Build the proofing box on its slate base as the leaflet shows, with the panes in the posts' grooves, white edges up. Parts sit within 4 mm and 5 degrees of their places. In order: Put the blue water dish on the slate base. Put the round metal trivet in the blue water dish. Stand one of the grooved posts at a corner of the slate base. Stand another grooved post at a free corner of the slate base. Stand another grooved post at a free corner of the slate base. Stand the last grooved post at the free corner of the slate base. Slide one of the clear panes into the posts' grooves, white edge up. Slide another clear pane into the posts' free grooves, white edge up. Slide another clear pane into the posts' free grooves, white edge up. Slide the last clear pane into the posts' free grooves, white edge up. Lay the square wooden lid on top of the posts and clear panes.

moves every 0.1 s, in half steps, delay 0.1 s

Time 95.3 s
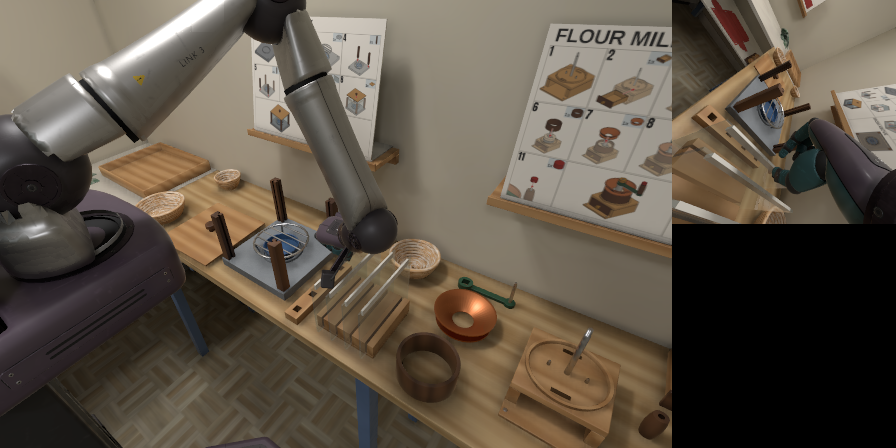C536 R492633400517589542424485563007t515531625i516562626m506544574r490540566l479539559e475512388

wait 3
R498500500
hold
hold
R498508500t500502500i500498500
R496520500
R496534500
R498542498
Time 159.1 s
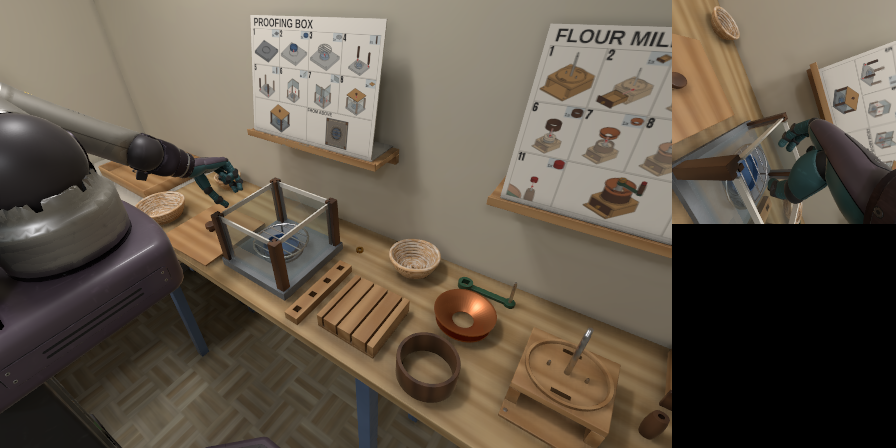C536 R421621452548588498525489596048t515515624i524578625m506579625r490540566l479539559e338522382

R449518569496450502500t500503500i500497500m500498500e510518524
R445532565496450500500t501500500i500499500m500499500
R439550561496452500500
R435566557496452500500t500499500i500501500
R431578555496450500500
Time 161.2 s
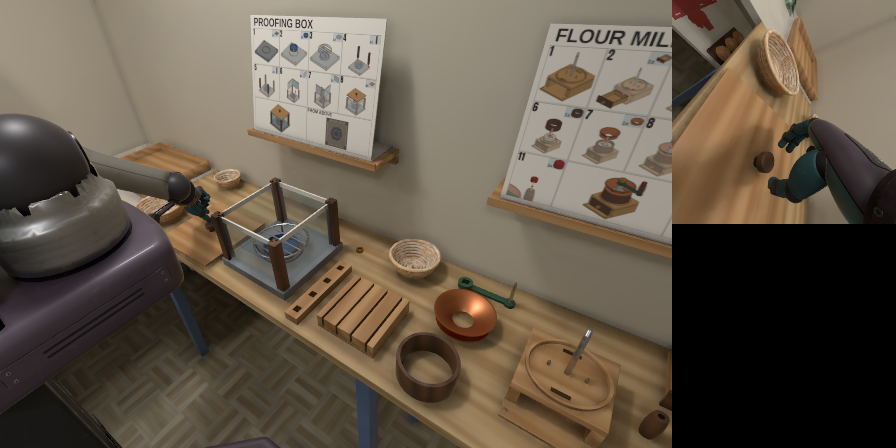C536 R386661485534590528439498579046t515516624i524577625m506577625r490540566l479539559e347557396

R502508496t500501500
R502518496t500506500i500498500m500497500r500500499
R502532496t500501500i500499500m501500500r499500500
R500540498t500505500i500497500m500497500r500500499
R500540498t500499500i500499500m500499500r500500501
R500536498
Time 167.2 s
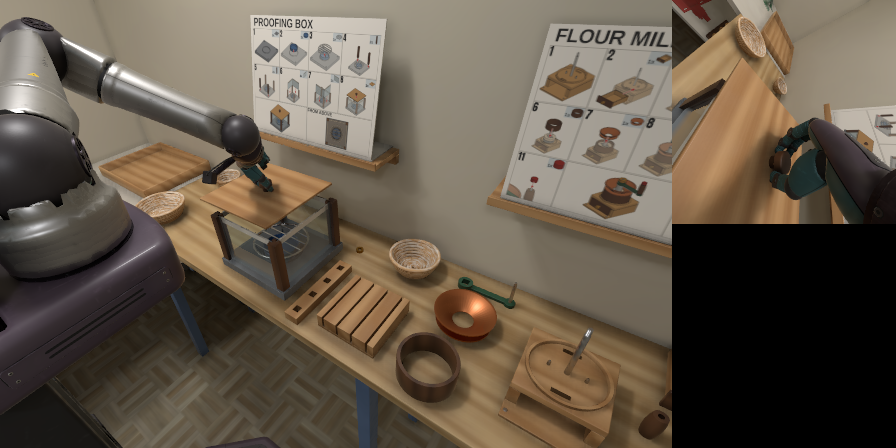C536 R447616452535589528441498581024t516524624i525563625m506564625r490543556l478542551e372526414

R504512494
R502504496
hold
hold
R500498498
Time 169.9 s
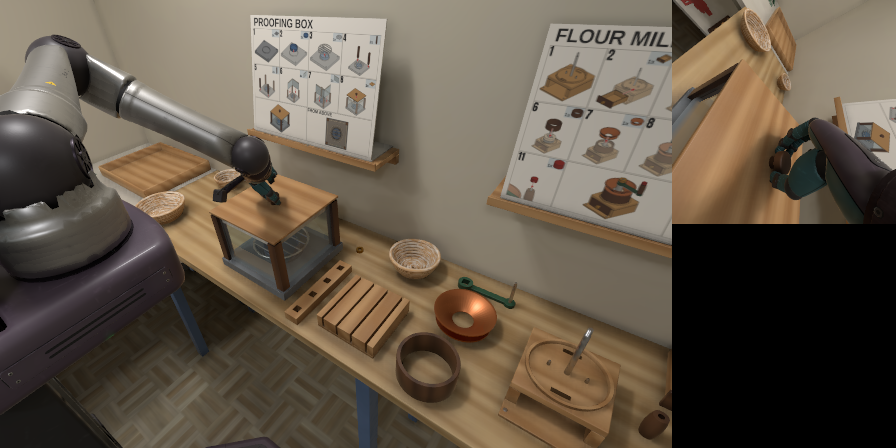C536 R449626452535589529441496581025t516524624i524563626m506564625r490543556l478542551e376532417

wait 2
R500500496t499516496i498491497m500493498
Rt500505499i499497499m500498499
Rt500499500i500501500m500501500
R502500496t500497500i500503500m500503500
Rt500495500i500505500m500505500
Rt500492500i500514500m500510500r500500503l501498502
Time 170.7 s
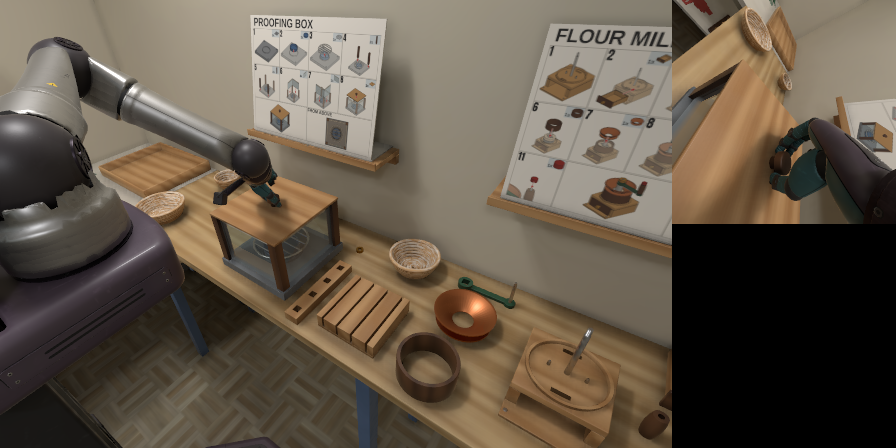C536 R449627451535589529441496581029t515522624i524564626m506566625r490543556l478542551e376533417

Rt500496500i500515500r500499503l501497503
R500500498t499500500i500513499m500505500r500498507l500498505
Rt500502500i500507499m500501500r500499503
Ri500499500r500500502l500500503
Ri500495501r500500502
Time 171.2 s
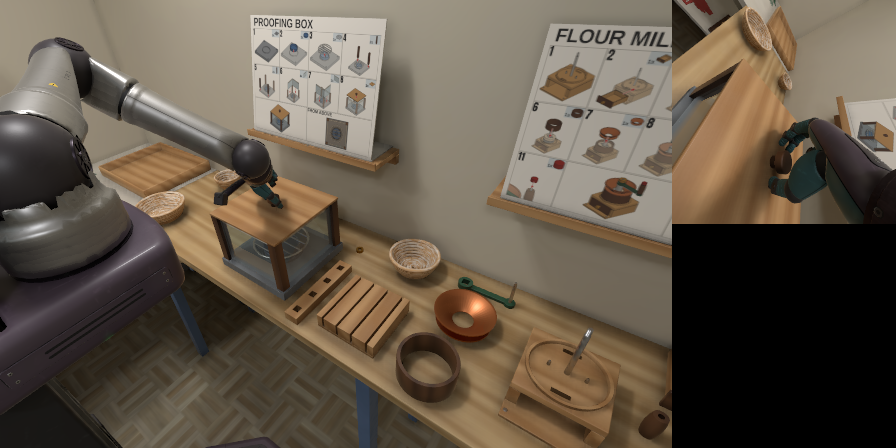C536 R449627451535589529441496581046t515517624i524581625m506576625r490541562l478539556e376534418

Rl501500502
Ri500496500r500500502
Ri500496500r500500502l501500502
Rr500500502
R500488496l500500501e492498496
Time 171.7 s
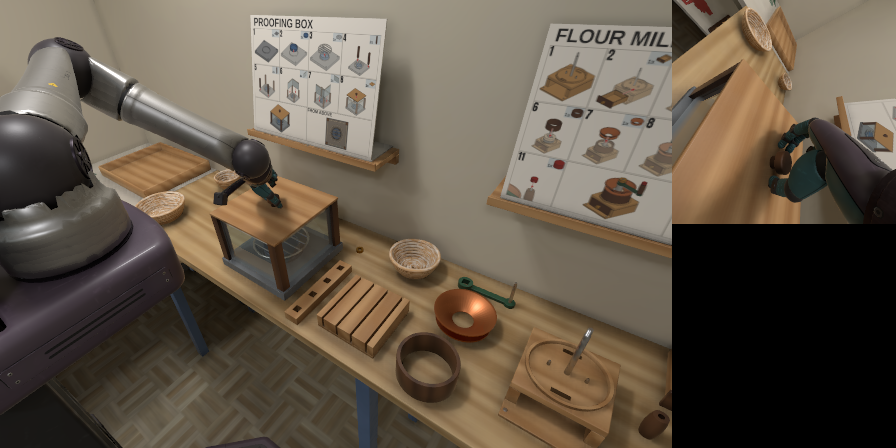C536 R449627451535589530441496581043t515518624i523576626m506576625r490541565l479539559e376533418

R500470496r500499501e492484494
R498440494t500491500i500509500m500508500e486462488
R492408486i500510500e478436478
R478396468t500493500e462422464
R457400442e447420451
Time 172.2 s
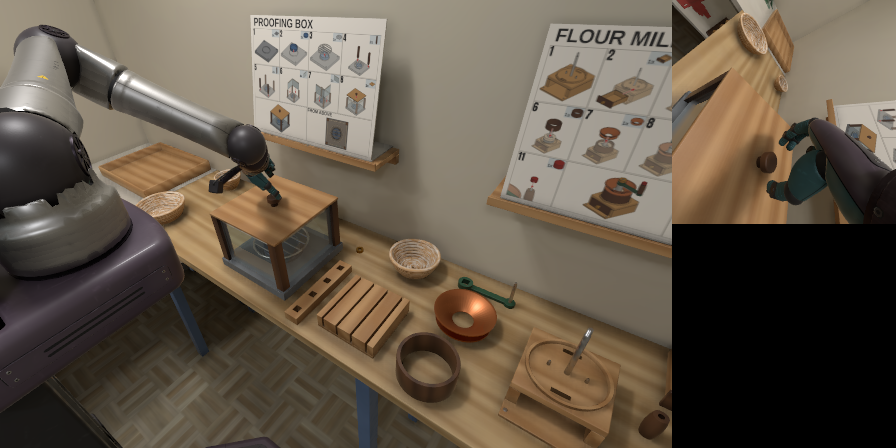C536 R448617450535589530441496581057t515510624i524583626m506583625r490540566l479539560e374528416

R443414423m500501500e437426441
R435424411e431430431
R439438417e439440433
R449452431e451450439
R467470454e468468458
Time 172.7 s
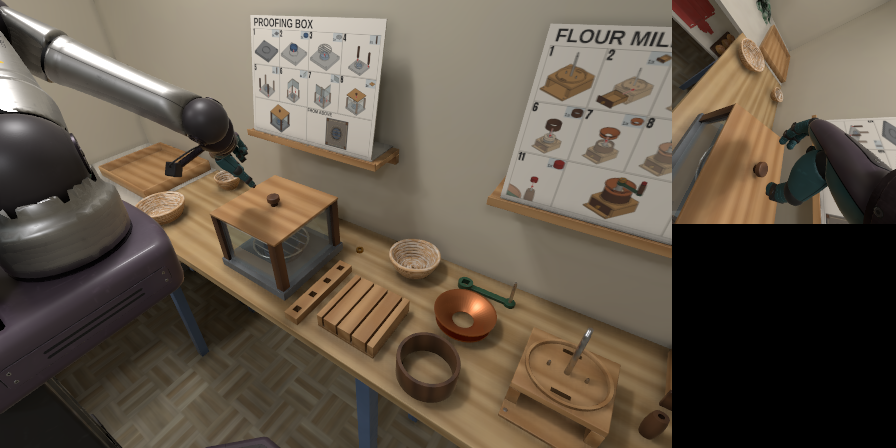C536 R436600435535589530441496581060t515509624i524584626m506584625r490540566l479539560e362513404

R484486474e484484476
R496498490e494498494
R500502496e498500498
Re498504500
hold
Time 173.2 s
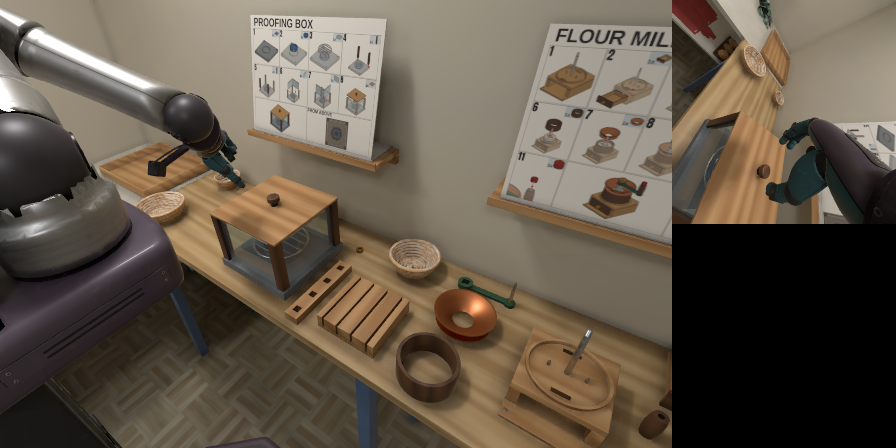C536 R433598431535589529441496581060t515509624i524584626m506584625r490540566l479539560e358509399

hold
hold
hold
hold
hold
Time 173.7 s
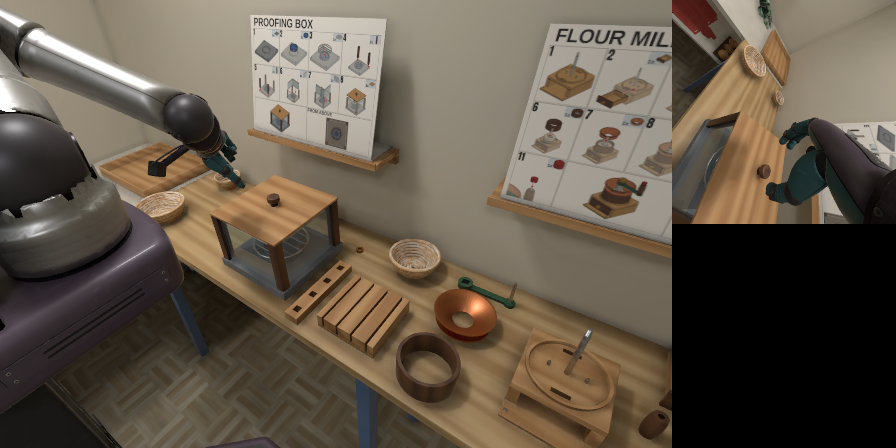C536 R433598431535589529441496581060t515509624i524584626m506584625r490540566l479539560e358510399

hold
hold
hold
hold
hold
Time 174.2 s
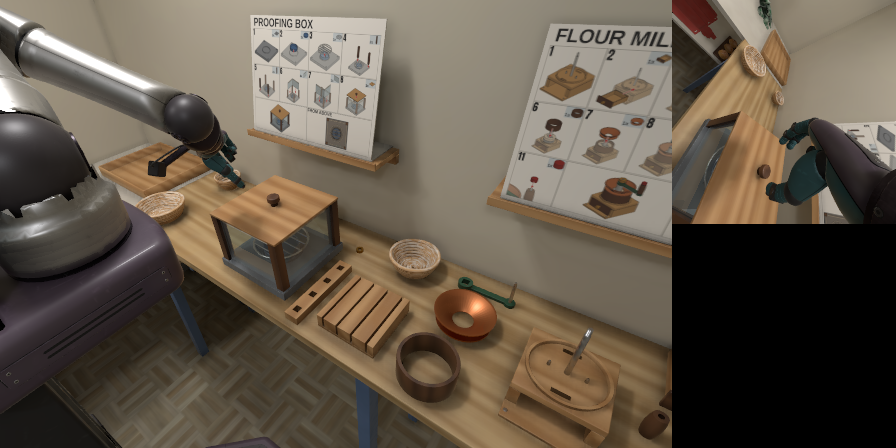C536 R433598431535589529441496581060t515509624i524584626m506584625r490540566l479539560e358510399

done
